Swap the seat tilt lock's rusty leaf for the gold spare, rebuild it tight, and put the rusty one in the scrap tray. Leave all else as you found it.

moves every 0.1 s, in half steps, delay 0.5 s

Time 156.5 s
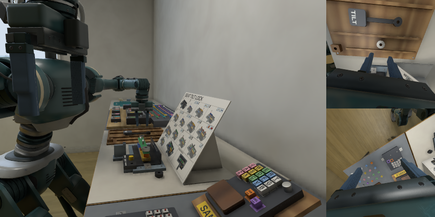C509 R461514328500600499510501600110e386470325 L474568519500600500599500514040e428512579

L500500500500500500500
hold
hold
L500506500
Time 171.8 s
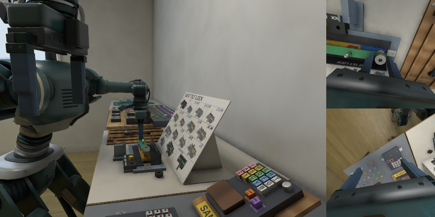C509 R461514328500600499510501600110e386471325 L475570479501600500485500599030e466517554

L500500500500542500500
L500500500500584500500
L500500500500602500500
L500500500501604498500e499492502
L500500500501604498500
L500500500503604499500
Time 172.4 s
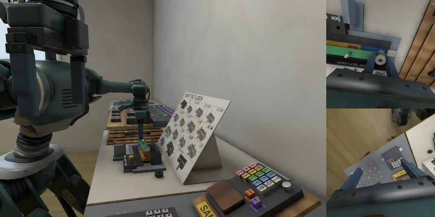C509 R461514328500600499510501600110e386471325 L475570479501600500495500600029e466517554

L501500498503604499500
L501500498503604499500
L501500498501604498500
L499500497501606498500
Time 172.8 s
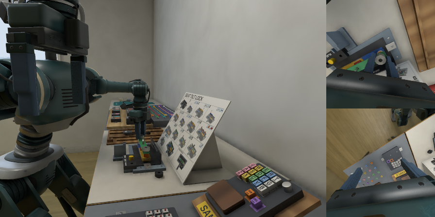C509 R461514328500600499510501600110e386471325 L475570479501600499564500576029e465516555

L499500497501604498500e502492501
L499500497501604498500
L498500499501606498500
L498500499501606498500
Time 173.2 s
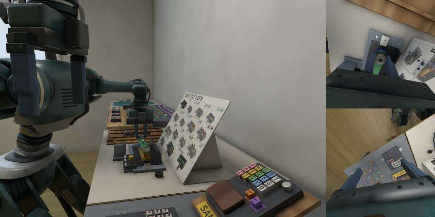C509 R461514328500600499510501600110e386471325 L476570479500600500599500512029e466516555

L498500499501604498500
L498500499501596498500
L498500499500562500500e499496502
L498500499500526500500
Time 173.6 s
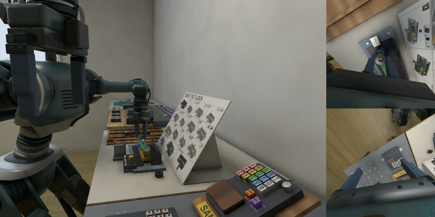C509 R461514328500600499510501600110e386471325 L476570479500600500581500441028e466515555

hold
hold
L498500499500544500500
L498500499501590498500
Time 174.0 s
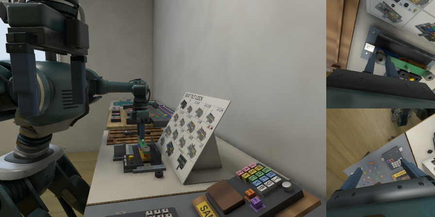C509 R461514328500600499510501600110e386471325 L476570479500600500530500405027e466515555

L498500499501610498500
L498500499501604498500e501494498
L498500499503568499500
L497500501501530498500
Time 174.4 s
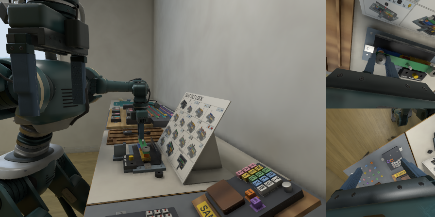C509 R461514328500600499510501600110e386471325 L476570479500600500517500401027e466515555

L497500501500508500500
hold
hold
L498500499502524501500
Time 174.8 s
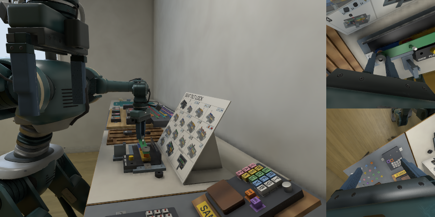C509 R461514328500600499510501600110e386471325 L476570479500600500453500412027e466515555

L498500499502548501500
L498500499502560501500
L497500501500556500500
L497500501501538498500
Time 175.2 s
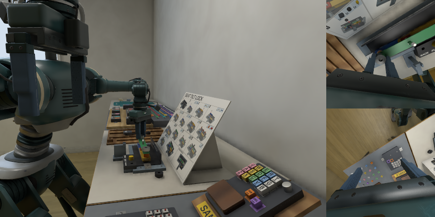C509 R461514328500600499510501600110e386471325 L476570479501600500450500413027e466515555

hold
hold
L498500499502502501513
hold
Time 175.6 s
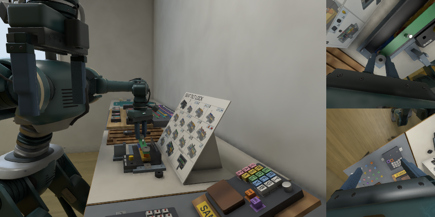C509 R461514328500600499510501600110e386471325 L476570479500600500423500436027e466515555

L498500499500502500500
hold
L502498501
L502488501
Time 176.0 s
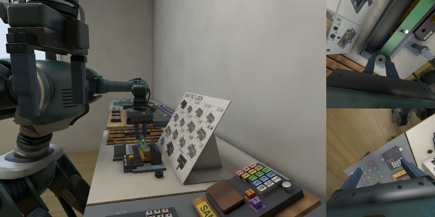C509 R461514328500600499510501600110e386471325 L476570479500600500419500441028e466515555

L501476503
L499466511500496500500
L497462523500488500500
L496468554500472500500
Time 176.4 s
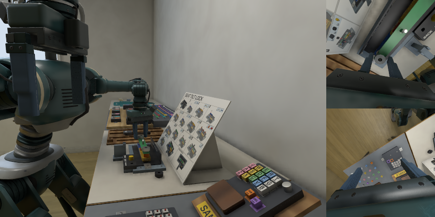C509 R461514328500600499510501600110e386471325 L475570479500600500419500442040e466515554

L493478581500456500488e429488567
L490490602500446500500e405488576
L488498610502444501500
L487502612502444501500
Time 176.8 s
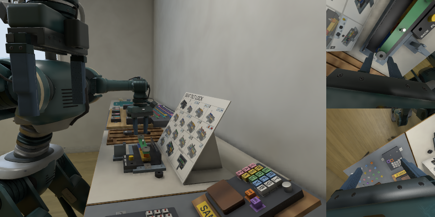C509 R461514328500600499510501600110e386471325 L475563481500600500421500439040e464512557

L489500613502444501500
L489502613502444501500
L490506611502444501500
L489522604503444499500
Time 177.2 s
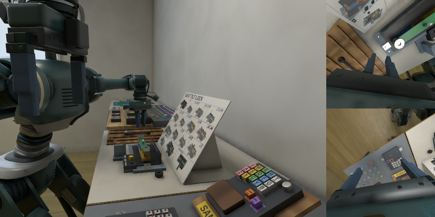C509 R461514328500600499510501600110e386471325 L473561504500600500452500412028e445510572

L490538593501446498500
L492554565500456500500
L497560538500468500500
L499552515502484501500
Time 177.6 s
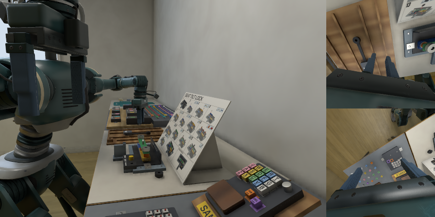C509 R461514328500600499510501600110e386471325 L471561524500600499486499401028e421511581

L500534504
L501516498
hold
hold
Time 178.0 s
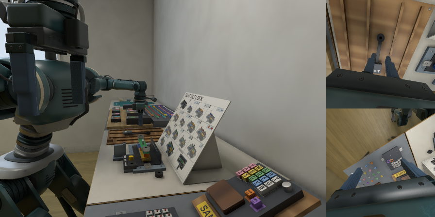C509 R461514328500600499510501600110e386471325 L470572539500600499519499402028e407511582

L500500500
L500502500
L500506500
L500514500
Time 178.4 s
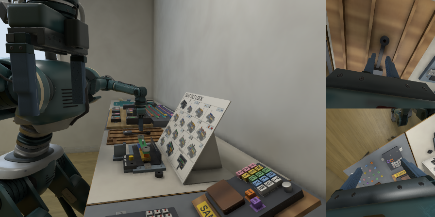C509 R461514328500600499510501600110e386471325 L470576539500600500521500402028e408511582

L500522500
L500526500
L501524498
L501518498
L500510500
hold
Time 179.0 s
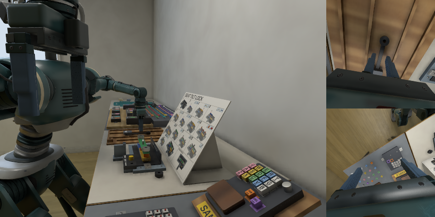C509 R461514328500600499510501600110e386471325 L470578539500600500521500402028e409511582

hold
L500500500500500500472
hold
hold
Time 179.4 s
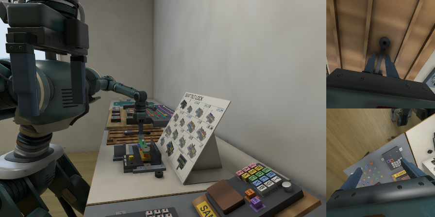C509 R461514328500600499510501600110e386471325 L470583539500600500521500402028e410511582

hold
hold
hold
L500488500
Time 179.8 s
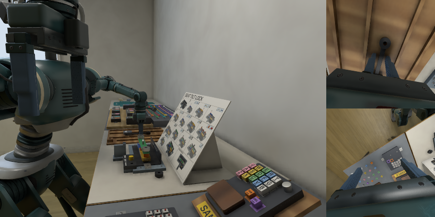C509 R461514328500600499510501600110e386471325 L470583539500600500521500402018e410511582

L501472498
L500446496
L499426488500498500500
L500412469
L501412447
